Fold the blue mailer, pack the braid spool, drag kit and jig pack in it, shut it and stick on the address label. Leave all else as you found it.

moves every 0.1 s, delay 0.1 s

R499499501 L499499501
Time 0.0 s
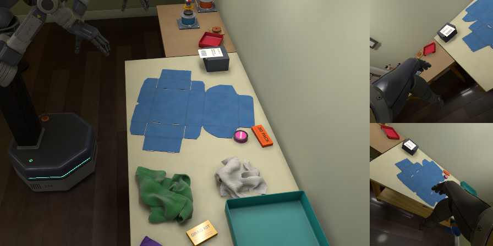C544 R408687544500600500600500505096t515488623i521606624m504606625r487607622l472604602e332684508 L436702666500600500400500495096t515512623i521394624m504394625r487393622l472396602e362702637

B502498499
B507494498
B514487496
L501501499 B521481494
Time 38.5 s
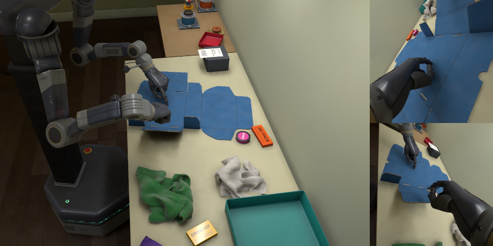C544 R473724477505600507552491585000t532578594i528610622m505540564r490538559l478538554e396714459 L469757558505600496421506561000t533422595i530392622m506460564r490462559l478463554e378729603

Li502516504
hold
Rt501498503i500502499 Li501515504
Rt501479520i499507496m500501513r500499505l500499502
Rt496441532i496514491m500520540r499505531l501497514
Rt487406518i494517488m499560549r497540555l498516543 Li501514504
Rt484412496i494513490m499580531r496581544l493560546
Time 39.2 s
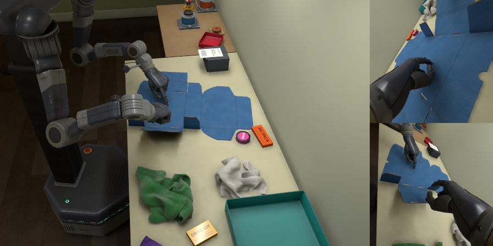C544 R473724477505600507552491585007t533557615i527617618m505542581r491536568l478536558e396714459 L469757558505600496422506562000t533422595i530392622m506460564r490462559l478463554e378729603

Rt487441482m499566506r498582516l489586516 Li500514503
Rt495472483i499503497l493571486
Rt501490492i500501499m500516494r501518493l498534479 Li500513503
Rt502496497m500508496r500510494l501510489
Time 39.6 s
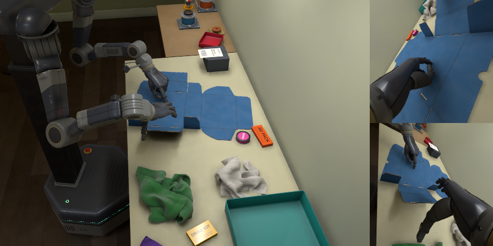C544 R473724477505600507552491585096t517467610i521629608m504623612r487620610l469615594e396714459 L469757557505600496422506562000t533422595i530391622m506460564r490462559l478463554e378729603

Rr500507496
Rt501499498l500502498
Rt496500499l500500501
R497499506499501501500t496507506i500491508m500491508r500492507l502494508 L496507501
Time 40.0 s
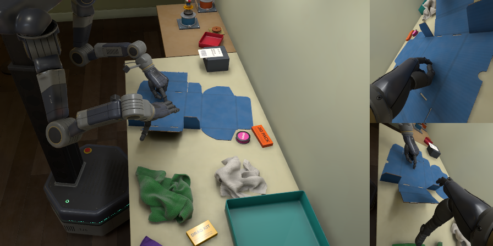C544 R473724477505600507552491585096t519463607i521630607m504631608r487630605l469625583e396714459 L469757557505600496422506562000t533422595i529391621m506460564r490462559l478463554e378729603

R493498518498504501500t497513509i500487510m500488510r500488510l503490511 L497499504i500512504
R490497532497507502500t499512509i500486510m500488510r500488510l502490510 L499489508
R488496542495509503500t500509506i500493505m500494504r500494504l501496504 L503480513
R493498547495510504500t500504503i500499500m500499500r500496502l500497503 L511476520502503501500i499499500
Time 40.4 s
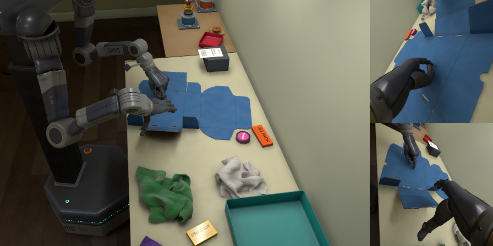C544 R471723484503600505557494582096t515474615i521618617m504620617r487620614l472616593e394716462 L469755559502600498422502563000t533422595i530400624m506460564r490462559l478463554e382730606

R503501548495511505500t500500499i500497501m500498500r500498501e513501507 L518480528501506501500i500490497
R512504545495511505500t500494496i500499501m500498502 L524487535501508501500i500489496
R518505540496511505500t500499499 L528493538500509501500i500492497e532494531
R520506537496511504500t500505503m500499500 L529496539500509500500e530491531
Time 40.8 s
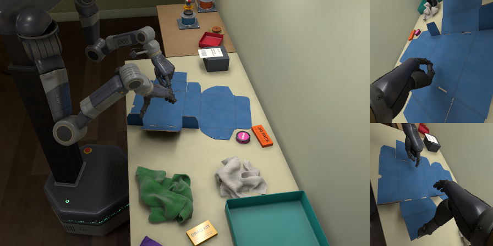C544 R471724504496600496569505572096t515476616i521615619m504617619r487616616l472613596e400717466 L476747570500600500427500569000t533422595i529394623m506460564r490462559l478463554e395730616

R520507536496510504500t500515506i500494502m500496500 L528497539500509500500e528489529
R520511535497510504500t500501501i500499500m500499500 L527498539500509500500e526488527
R519518533497510504500t501498499m500501501 L527500539500509500500e525486525
R517526530497509504500t500495498i500503499 L526503539500508500500e522486523
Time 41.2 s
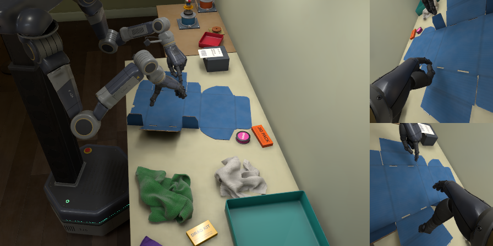C544 R480727519488599492579515560096t515484620i521611620m504614620r487616616l472613596e413713469 L489746587500600500438500578000t533422595i529391621m506460564r490462559l478463554e408725629

R514533526497507504500 L524506537500507499500
R511535520497506503500 L520507532500506499500
R507532515498504502500 L515506526500505500500
R504522509499503501500 L509504517500503500500
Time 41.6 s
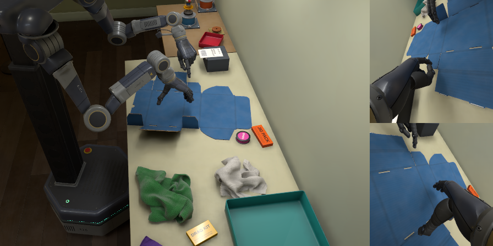C544 R487741531480597488584523549096t515479618i521615619m504616620r487616616l472613596e420713476 L500748603500600500447500585000t533422595i529391621m506460564r490462559l478463554e416719637

R501510504 L504502507
hold
hold
hold
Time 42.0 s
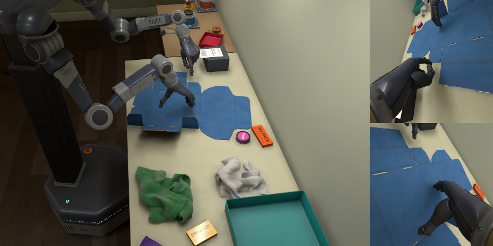C544 R488747534479597488585525546096t515479618i521615619m504616620r487616616l472613596e421713479 L503749608500600500449500586000t533422595i529391621m506460564r490462559l478463554e418717639

hold
hold
L498500498
hold
L499499499
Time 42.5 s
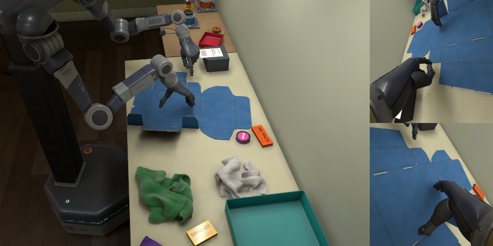C544 R488747534479597488585524547096t515479618i521615619m504616620r487616616l472613596e420714479 L502749607500600500449500586000t533422595i529391621m506460564r490462559l478463554e418718639

hold
hold
R498509500 L498508499
R497519500 L497516499
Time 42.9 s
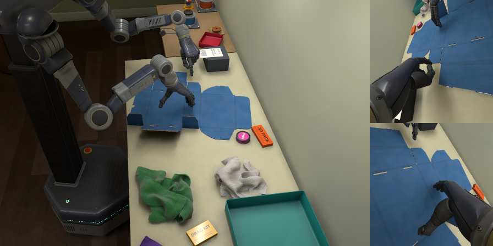C544 R488747534479597488585524547096t515479618i521615619m504616620r487616616l472613596e420714479 L502750607500600500449500586000t533422595i529391621m506460564r490462559l478463554e418718639

R496522500 L496518499500501500500
R496519501 L497516498
R496515500500500501500m500501500 L497511495
L499505492
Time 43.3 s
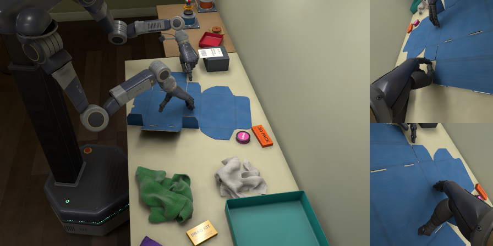C544 R488753534483598489586520547096t515479618i521615619m503614619r487616616l472613596e417716480 L501757606500600500450500587000t533422595i529390621m506460564r490462559l478463554e416719637

R497512499 L500503490
Rm501502502 L500503489
L499503491
Rm501504503 L499503493
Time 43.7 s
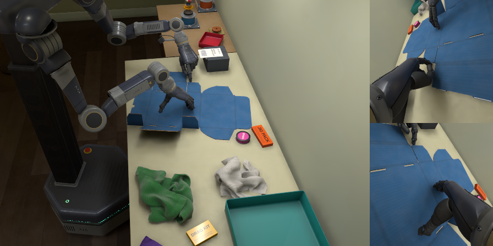C544 R488753534484598490586519547096t515479618i521615619m504613618r487616616l472613596e415717480 L501757604501600498449502586000t533422595i527395623m506460564r490462559l478463554e416720636

L499501494i502494498
L499500494501501501500i503494498
Rm501506502 L498499495496501498500i504493498
L498500495490501494500i504492497
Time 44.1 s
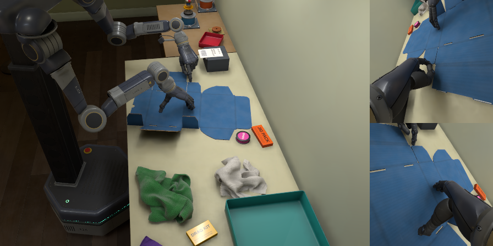C544 R488753534485598490586518547096t515479618i521615619m504613620r487616616l472613596e415717480 L501756603502600498449503586000t533422595i526398624m506460564r490462559l478463554e416720636

Rm501507501 L498499494486501492500i505491497
Rm501508501 L498498493484501491500i506487495
Rm501509500 L498499491483502491500
L499501488484502491500i507484495
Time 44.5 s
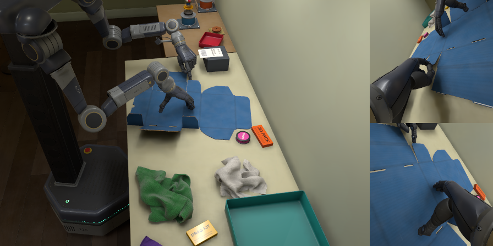C544 R488753534485598490587518547096t515479618i521615619m504613621r487616616l472613596e415717479 L501756602514596477450527583000t533422595i526400624m506460564r490462559l478463554e410723633

R496513499m501509499 L499503485485502492500i508483494
Rm502510499 L499504482487502493500i508482493
Rm502510499 L500495484495500497500i504490494
Rm501509499 L499486481504500502500i502493496e498500501
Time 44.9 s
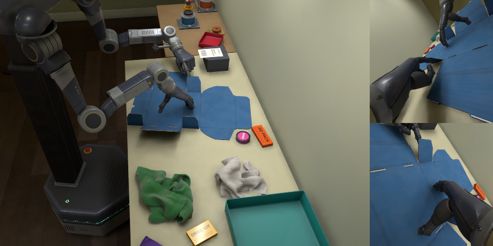C544 R488753534485598491587518547096t515479618i521615619m505614621r487616616l472613596e415717479 L501756596524588458456548576000t533422595i533384618m506460564r490462559l478463554e406726628

L498481474511501506500i501497499
Rm500510499 L498480469515500509500i500501501
L498486463516500509500i499501501
Rm501510498 L498495462515500509500
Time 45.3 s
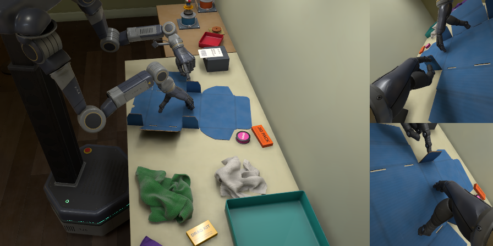C544 R488753534485598490587518547096t515479618i521615619m504615621r487616616l472613596e415717479 L500748585515595474452530583000t533422595i534382618m506460564r490462559l478463554e408725629

L498506466514500508500i499499500
L499515472512500507500i498500500
L500519481508499505500i497502501
R498510501 L500515491505499503500i497504502
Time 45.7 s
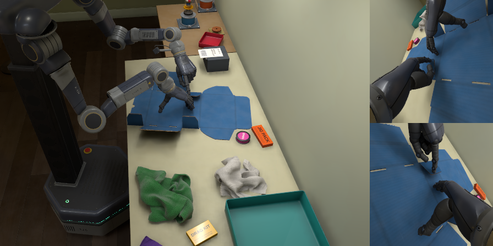C544 R488753534485598491587518547096t515479618i521615619m504615620r487616616l472613596e415717480 L498752571504600494450507586000t533422595i531382618m506460564r490462559l478463554e418722629

R497498501m501511499 L501497501504500502500
R494486501498499507500e515490496 L501477509503500502500i498504502
R481480500498496505500m500504499e504494493 L499464518502500501500i498505502
R464480499499493502500m499493501e487504494 L495459525i499506502
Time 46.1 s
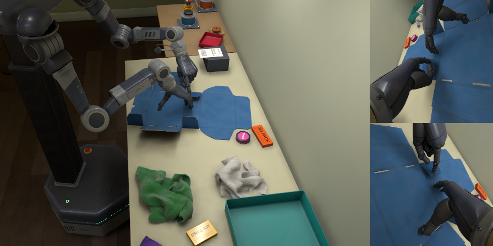C544 R486749534480597489585523547096t515479618i521615619m505625619r487616616l472613596e417716479 L499748573500600499450501586000t533422595i529386620m506460564r490462559l478463554e422720630

R451489499500491501500m499491501e472513497 L487462531500501500500i500504501
R447497499500490501500e464516501 L479470534500502501500i501501500
R448502499499490501500e459517506 L470486533500503501500
R451503499499491501500m500499500e456517511 L464500530500505501500
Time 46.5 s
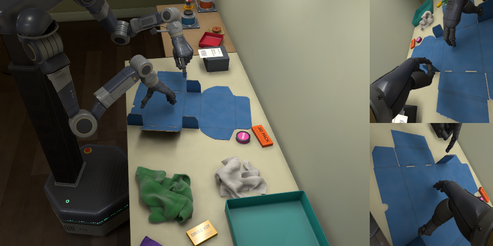C544 R465746534481597486578523559096t515479618i521615619m504616620r487616616l472613596e406721478 L493734587501600500451501587000t533422595i529391621m506460564r490462559l478463554e421718635

R459502499500492501500e461514514 L467506524501505500500
R467501499500494500500e466510517 L474506518501503500500
R472501499499495500500e469508518 L477506515500503501500
R474500499500495500500e474504510 L476507515500503501500
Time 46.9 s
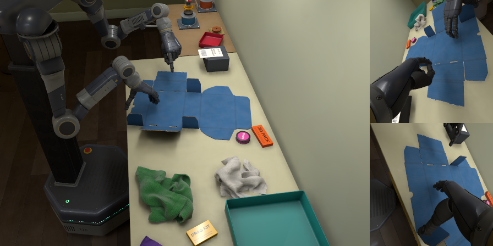C544 R449746533483597484571524566096t515479618i521615619m504616620r487616616l472613596e387727484 L480736597501600500456501590000t533422595i529390621m506460564r490462559l478463554e408723634

R474500500500495500500e482497489 L471510518500503500500
R473501499500495500500e490491471 L467512520500503500500
R479502499500496501500 L464516520501504501500
R490501499 L461521520501504501500
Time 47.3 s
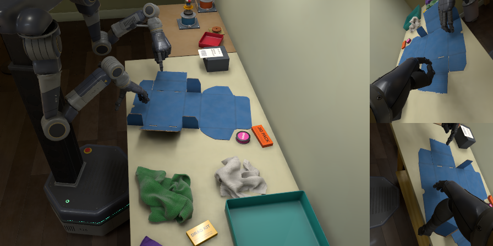C544 R438746533485597482566524571096t515479618i521615619m504616620r487616616l472613596e379726480 L467740605501600499460501592000t533422595i529390621m506460564r490462559l478463554e396728626

R497500501 L464521517500503500500
L469518515500503500500
L480512510
L492505504
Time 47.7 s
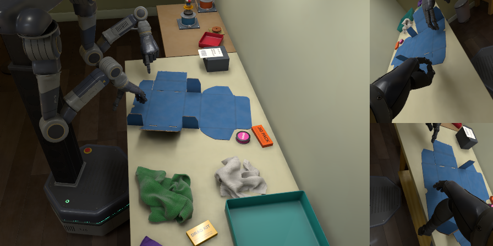C544 R437746533484597482565524572096t515479618i521615619m504616620r487616616l472613596e379726477 L453748612501600499464501593000t533422595i529390621m506460564r490462559l478463554e387730607

hold
L499501500
hold
hold
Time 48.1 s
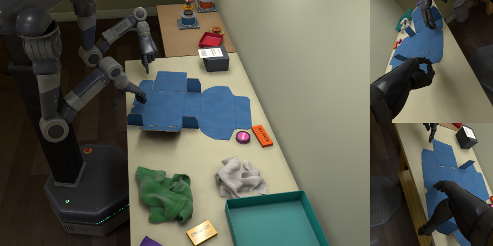C544 R437747533484597482565524572096t515479618i521615619m504616620r487616616l472613596e379726477 L452749612500600500465501594000t533422595i529390621m506460564r490462559l478463554e387730605

R499507500 L499505499
R499516501 L499513499
R499521500 L500518499
R499521500 L500518499
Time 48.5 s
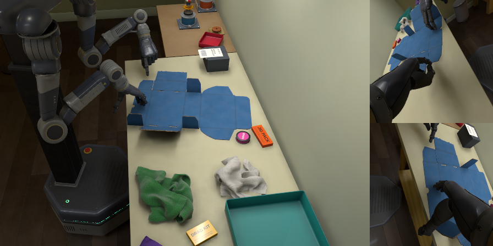C544 R437751533484597482565524572096t515479618i521615619m504616620r487616616l472613596e378725475 L452753612500600500465501594000t533422595i529390621m506460564r490462559l478463554e386730603

R498516500 L499512496
L499506493
Rm501503503 L500503492
L500502491501500501500
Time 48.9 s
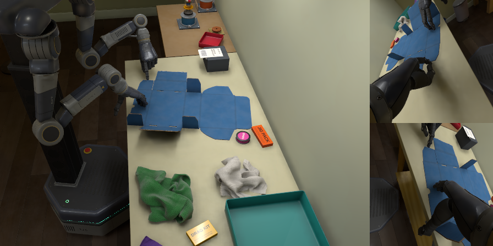C544 R437753534488598486566519572096t515479618i521614619m503612618r487616616l472613596e377722469 L451757610501600499465501594000t533422595i529390621m506460564r490462559l478463554e386729598

L500502492
Rm501505503 L500503493
Rm501506503 L500502495i503495499
Rm502507503 L500500496i503493498
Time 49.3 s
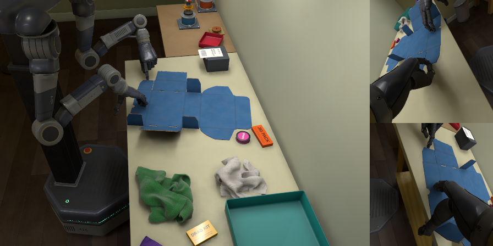C544 R438753534489598486567518572096t515479618i521614619m503611619r487616616l472613596e377722469 L451757608501600498464502593000t533422595i526396623m506460564r490462559l478463554e385729597

Rm502509502 L500499496497501499500i504492498
Rm502510501 L500500496491501497500i504493498
L499499496486501495500i505492497
Rm502512500 L499498495483501494500i505490496
